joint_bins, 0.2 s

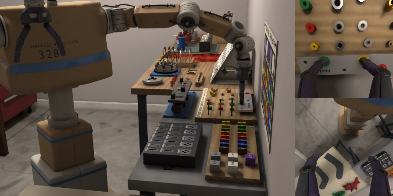R joints 157 19 -112 116 -62 56 99, 279 -153 1175, 0 0 -100, 0 100 0, 126, tips 0 -74 146, 0 74 147. L joints 101 40 144 41 46 47 125, 392 647 882, 0 0 -100, -68 74 0, 76, tips 0 46 146, 0 -46 146. Torso joints 513. Base. Camera 1426 -536 1403, -79 53 -31, 57 82 -3

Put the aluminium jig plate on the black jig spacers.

128 128 128 128 128 128 128 255 128 128 128 128 128 128 130 128 126 129 129 129 128 123 128 127 128 128 128 128 128 128 128 128
